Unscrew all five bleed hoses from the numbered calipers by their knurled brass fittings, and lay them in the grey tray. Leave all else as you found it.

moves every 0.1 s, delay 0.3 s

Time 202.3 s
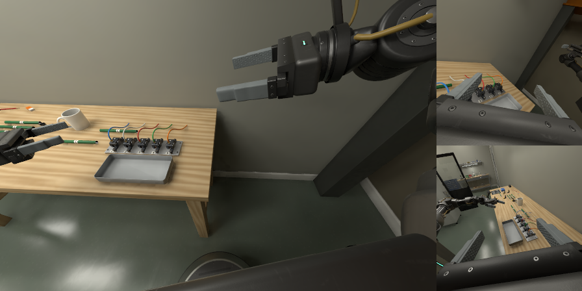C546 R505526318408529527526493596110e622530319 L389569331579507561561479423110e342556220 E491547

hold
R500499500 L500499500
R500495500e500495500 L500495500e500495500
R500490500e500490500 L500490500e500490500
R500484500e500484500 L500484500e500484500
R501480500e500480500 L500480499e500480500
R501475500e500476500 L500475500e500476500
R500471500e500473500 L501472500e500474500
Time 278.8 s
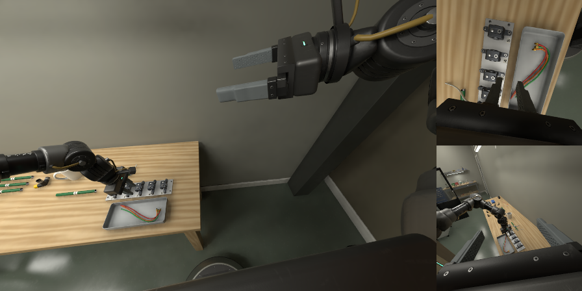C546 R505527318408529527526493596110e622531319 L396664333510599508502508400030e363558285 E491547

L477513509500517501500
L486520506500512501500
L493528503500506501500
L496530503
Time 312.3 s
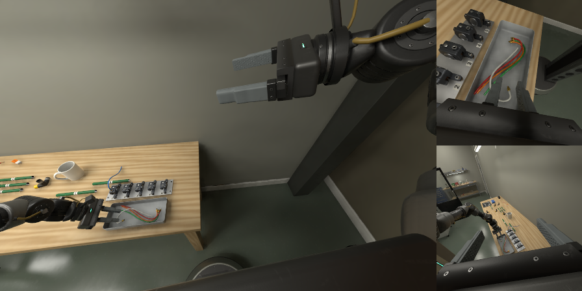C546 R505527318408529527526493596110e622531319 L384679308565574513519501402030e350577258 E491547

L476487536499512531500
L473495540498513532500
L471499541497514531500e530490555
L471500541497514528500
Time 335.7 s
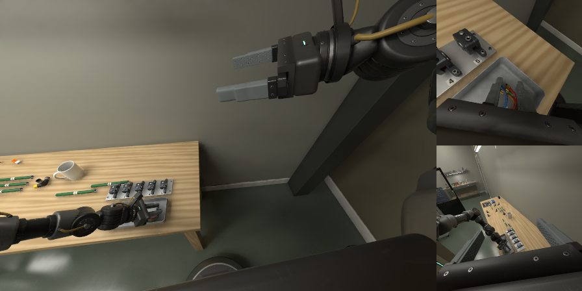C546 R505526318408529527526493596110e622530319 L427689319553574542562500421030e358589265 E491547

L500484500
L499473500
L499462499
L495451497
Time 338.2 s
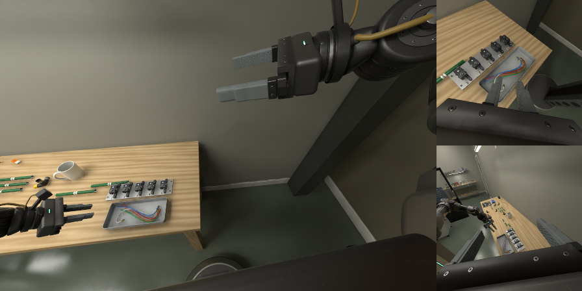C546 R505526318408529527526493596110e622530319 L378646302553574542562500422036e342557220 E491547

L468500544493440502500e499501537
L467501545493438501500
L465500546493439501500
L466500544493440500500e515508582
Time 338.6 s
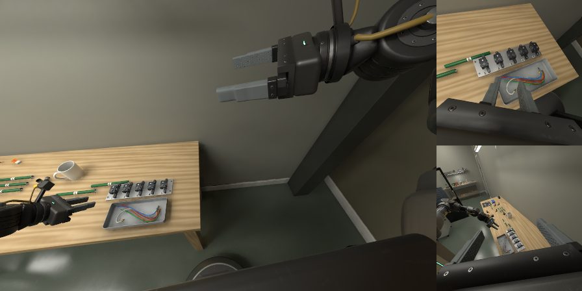C546 R505526318408529527526493596110e622530319 L370647313524578557593499463036e342558222 E491547

L466499546493440498500e524509591
L467501544494439496500
L470500540495443496500e543503590
L474500536496448496500e549494584
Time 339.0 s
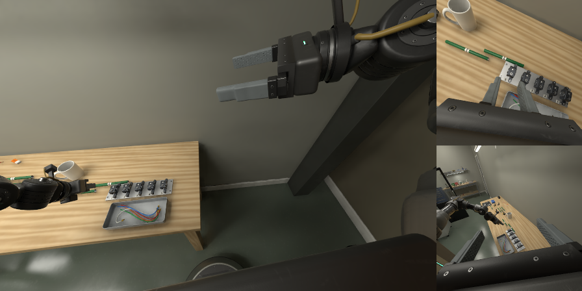C546 R505526318408529527526493596110e622530319 L357647329479584550592499539036e344558245 E491547

L478499531497455496500e552491574
L481498526498463497500e551493561
L484497520499469497500e549501550
L486498517499474497500e553510544
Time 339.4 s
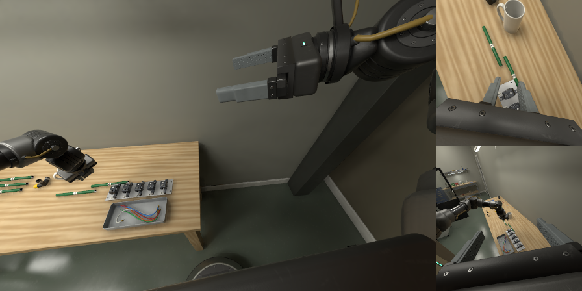C546 R505527318408529527526493596110e622530318 L345648344458589520542499591036e358560278 E491547

L489498513500481498500e547515537
L494499510500488499500e539514525
Le521510513
L500499502
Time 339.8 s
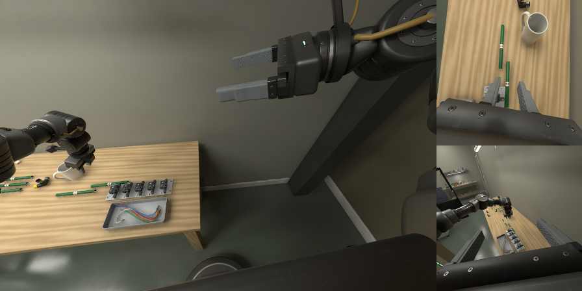C546 R505526318408529527526493596110e622530319 L338648353459591500500500600036e376560298 E491547

hold
hold
hold
L499500499
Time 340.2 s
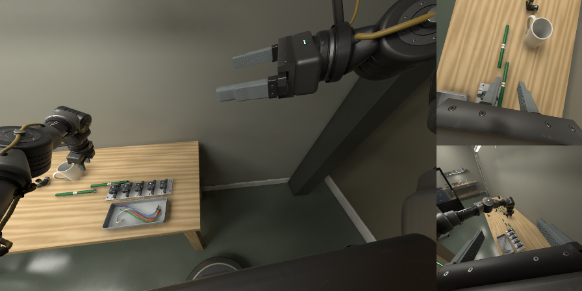C546 R505526318408529527526493596110e621530318 L337647355460591495489500599036e386564305 E491547

R501500501e505495494 L499500499500499500500 B500500498
R502500500e511489487 L498500497 B500500496
R504499499500501500500e519480477 L498500496 B500500493
R505499498e521474470 L496499494 B500500491
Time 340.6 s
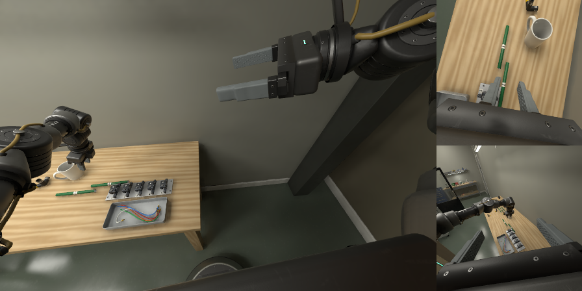C546 R505526318408529527526493596110e622530319 L337647355460591496489500599036e386564305 E491547

R505499498500501500500e522468463 L495499493500499500500 B500500488
R501447470514495510500e521460454 L492499490500498500500 B500500486
R496416445521488518500e516465459 L490500487500498500500 B500500484
R494431449518488515500 L488499484500497500500 B500500483
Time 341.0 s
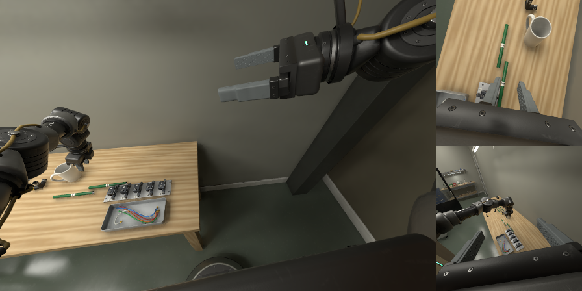C546 R506527318408529527526493596110e627524311 L336648354460591495488500599036e384564304 E491547

R494476474508493505500 L485499480501497500500 B500500481
R493500495503497499500 L484500479500496500500 B500500480
R491504499503497498500 L483502479500496500500 B500500478
R489506497503497497500 L482501477499496500500 B500500477
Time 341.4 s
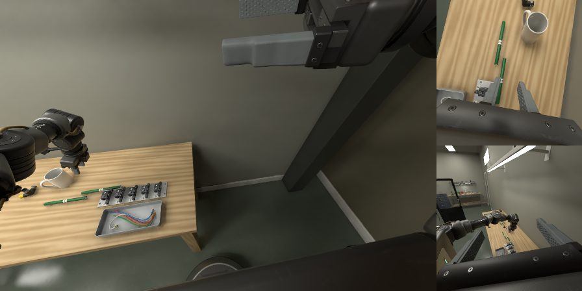C546 R505505304403510522519478596110e633512297 L332648349460591494485500599036e379562301 E491547

R490505493503497497500 L482500473500496500500 B501500476
R492504491502497498500 L481498468500495500500 B501500476
R493503492502497498500 L480499466500495500500 B500500475
R495503495 L480499467500495500500 B500500475
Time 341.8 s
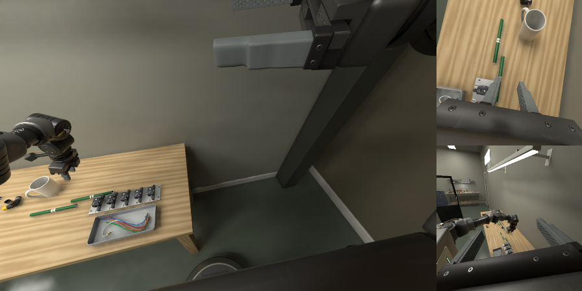C546 R502506302402511518515474595110e631510299 L326648341460591492480500598036e371560293 E491547

R496502498501499498500 L480500467500495500500 B500500475
L480500466500495500500 B500500475
R499501500 L481501466500495500500 B500500475
R501500499 L482500464500494500500 B500500476
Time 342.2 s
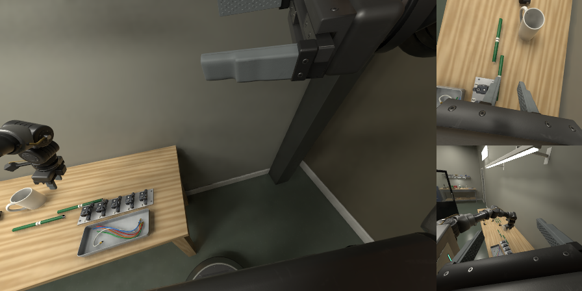C546 R499507300402514515511471595110e628508302 L319648329460591490474500597036e362559285 E491547

R504498501499501501500 L482500464500494500500 B500500477
R505497503499501502500 L483499465500495500500 B500500477
R507496505498502503500 L484500466500495500500 B501500479
R508496506498502503500 L486500468500495500500 B501500480
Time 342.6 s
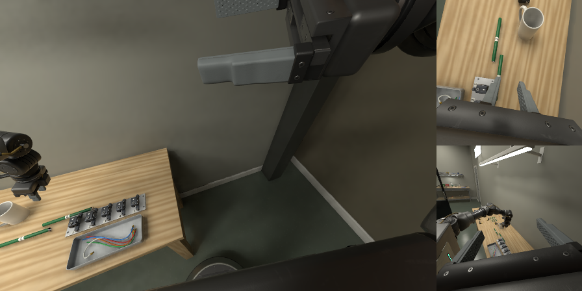C546 R499508299402515515510471595110e627508302 L312648316461591487468500595036e355558274 E491547

R510495508497503503500 L486500468500495500500 B500500482
R510495507497503503500 L488500471500496499500 B500500484
R510496505497503503500 L489499471500496499500 B500500486
R507498502497502502500 L491499474500496500500 B500500488
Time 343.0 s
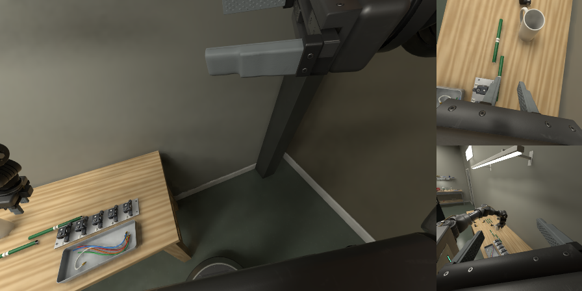C546 R501506301402512517513473595110e630510301 L305648303462591484461500592036e349557264 E491547

R506507511497505498500 L492500478500497500500 B500500490
R506552542486511488500e496512513 L493500481500497500500 B500500492
R505584556478513482500e489527531 L494501484500498500500 B500500494
R501566540e485535540 L495501488 B500500496
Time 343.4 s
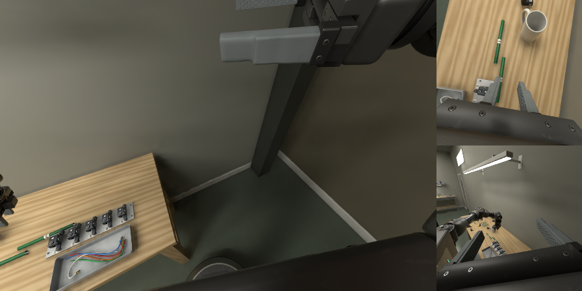C546 R504505303402509520517477596110e633513299 L301648293463591482456500590036e346557255 E491547

R498524515494502495500e483530535 L496500491500499500500
R497500501500499500500e485522525 L497500492500499500500
R497498497e487517520 L498499491500499500500
Re479522526 L499499493500499500500
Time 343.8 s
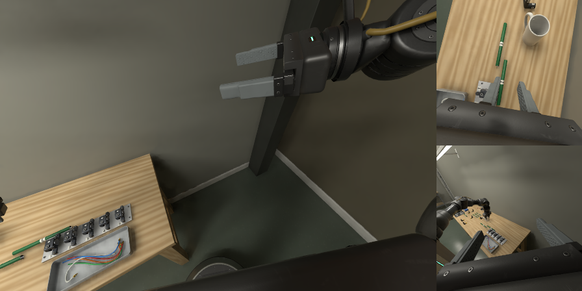C546 R506526318408529528527493596110e630520307 L299647286464591481454500589036e345556250 E491547

R498499499e493503507 L499499496
Re499498500 L500501499
Re502497498
hold
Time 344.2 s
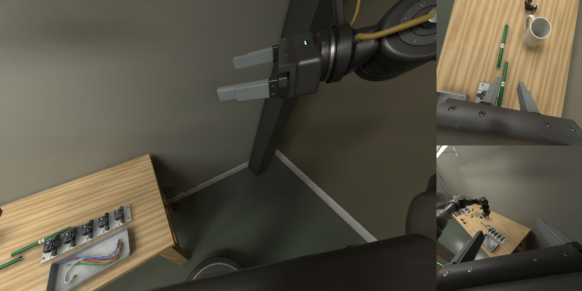C546 R505526318408529527526493596110e624529317 L298647283464591481453500588036e344556248 E491547

Re496505505 L500499500
Re495507507 L500499501
hold
Re501499499 L500501500
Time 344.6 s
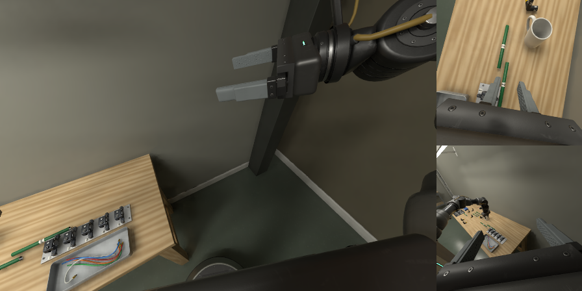C546 R505527318408529527526493596110e623529317 L298648282464591481452500588036e344556247 E491547

R500503501 L500504500
R501509499e502508498 L500510499e500510500
R501518498e500519500 L500517499e500518500
R501527500e500527500 L500526499e500526500
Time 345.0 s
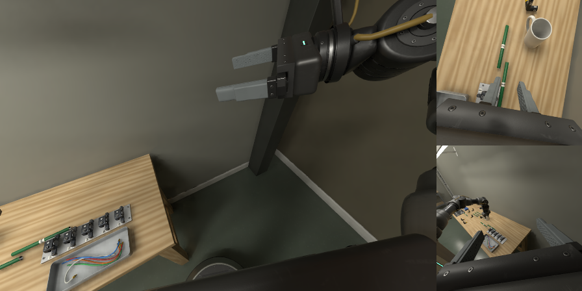C546 R505526318408529527526493596110e622530318 L298648283464591481452500588036e344556247 E491547

R500529501e501528500 L500529501e500527501
R499530501e501528501 L500531501e501528502
R500525500e500524500 L500525500e500524500
R500523499e500523500 L500522499e500523500
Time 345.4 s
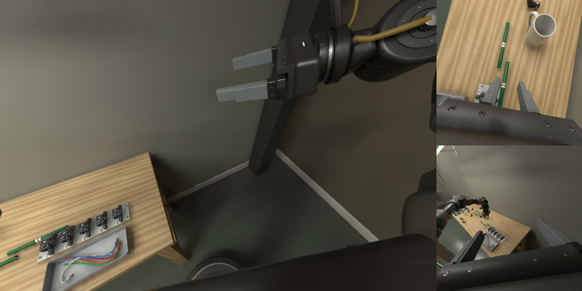C546 R505527318408529527526493596110e622530318 L298648283464591481452500588036e344556248 E491547

R501523499e500524500 L500523499e500524500
R500523499e500524500 L501523499e500524500
R500522500e500523500 L500522500e500523499
R500519501e499521499 L500519501e499522498
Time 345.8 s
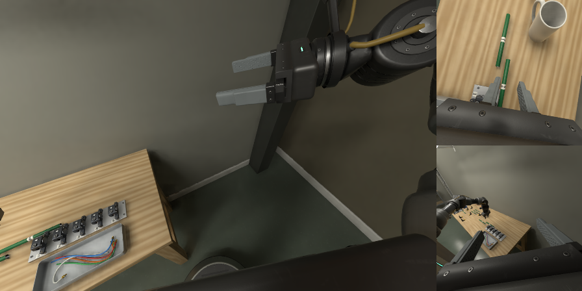C546 R505528318408529527526493596110e623531318 L298649283464591481452500588036e344557248 E491547

R500513500e498514499 L500513500e500516498
hold
hold
R501500500
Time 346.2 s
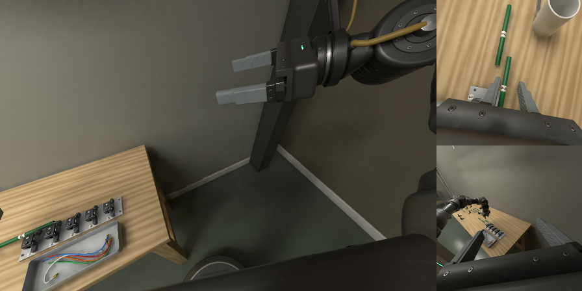C546 R505527318408529527526493596110e622530318 L298649283464591481452500588036e344557247 E491547

hold
hold
E502500
E515499
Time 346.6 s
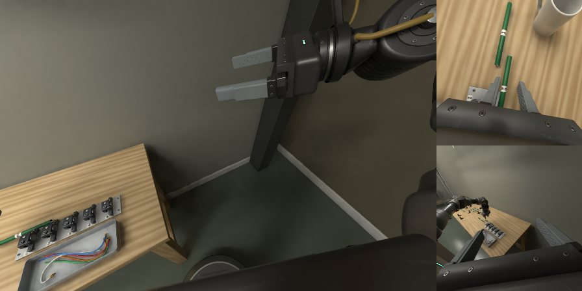C546 R505526318408529527526493596110e622529318 L298647283464591481452500588036e344556247 E491547

E541498
E574496
E608494
E634493
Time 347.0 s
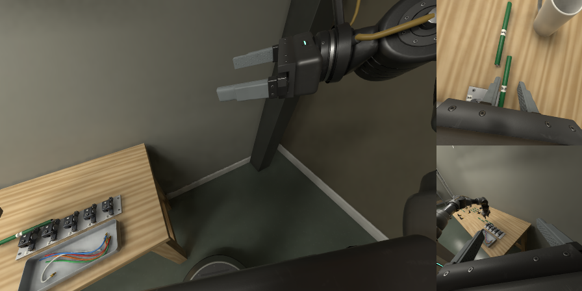C546 R506526318409529528527493596110e623530316 L298648285464591481453500588036e344556249 E492547

E651492
E655492
E649492
E630493
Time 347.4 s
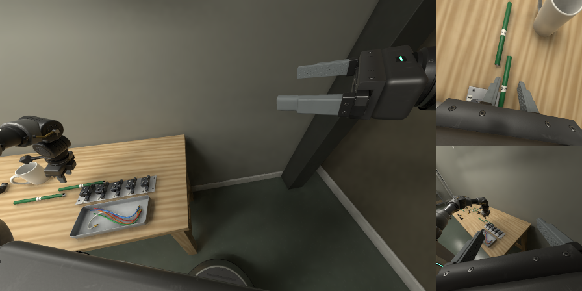C545 R537527310425529559560493580110e646530266 L332648355459591496489500599036e362557305 E513545

E602494
E566496
hold
hold
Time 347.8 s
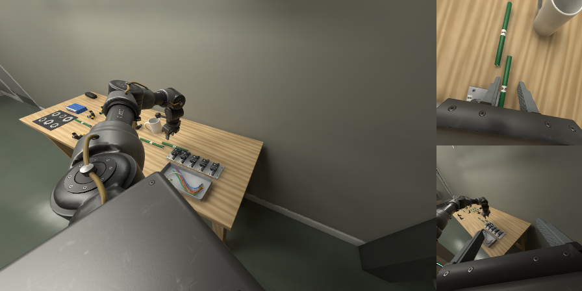C543 R577527274474529592595493529110e640531174 L437649430465591520549500587036e432557372 E549544

hold
hold
hold
hold
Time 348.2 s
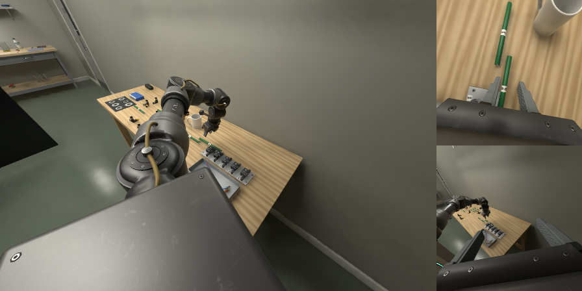C542 R585528255495529596600493507110e623531144 L483649439470591528567500574036e465557384 E562543

L500501499
L500502499500499500500
L500507497
L500513496500498500500
L500521496
L500527497500498500500
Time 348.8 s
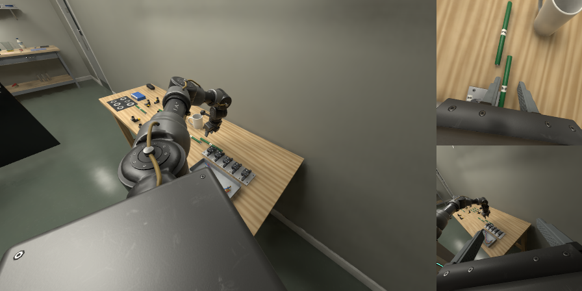C542 R585528255495529596600493507110e623531144 L484649439470591528567500574036e466558384 E562543

L500531499
L500530499
L500525499
L500519499
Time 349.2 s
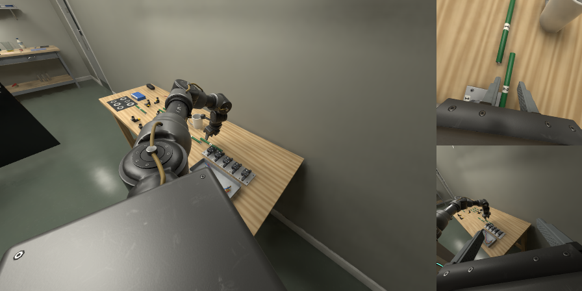C542 R585528255495529596600493507110e623531144 L484656438469591527566500575036e468561384 E562543

L500512500
L501506500
L500502500
hold
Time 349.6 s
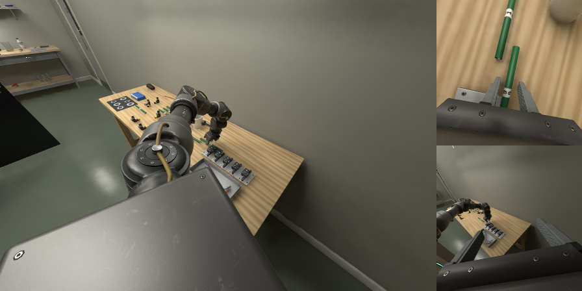C542 R585528255496529596600493507110e623531144 L484666437469591527565500576036e472566384 E562543

hold
L500500500500500500476
hold
hold
hold
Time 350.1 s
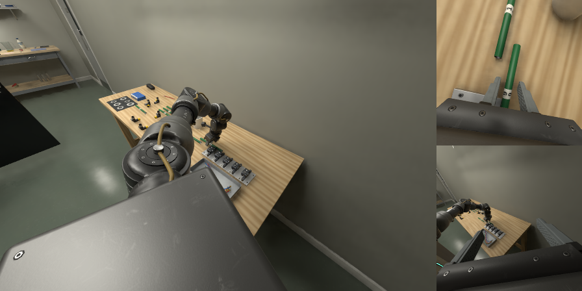C542 R585528255495529596600493507110e623531144 L484668438469591527565500576036e473567383 E562543

hold
hold
hold
L500498500
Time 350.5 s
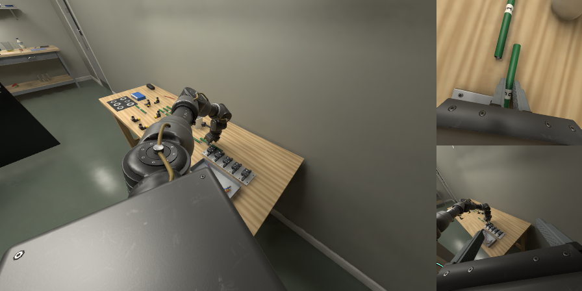C542 R585528255495529596600493507110e623531144 L484668438469591527565500576015e473567383 E562543

L500496500
L502494502
L504494505
L510495511500501500500
L515497516500502501500
L518499520
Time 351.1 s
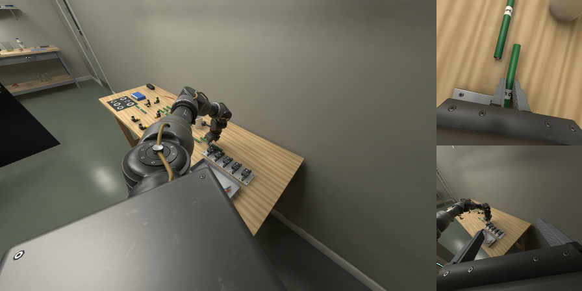C542 R585528255495529596600493507110e623531144 L485667438469591527565500576015e473567384 E562543

L518500519
L514501515500501500500
L509502510
L503504505
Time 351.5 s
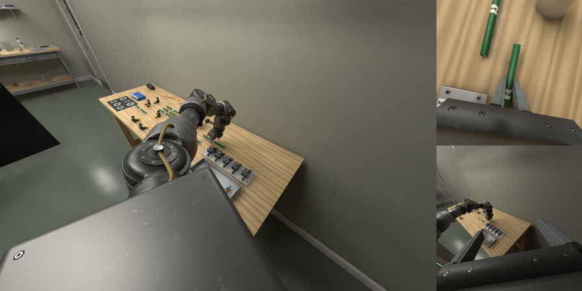C542 R585528255496529596600493507110e623531144 L490666444469591527567500575015e481569383 E562543

L501505502
L500504500
L500503500
hold
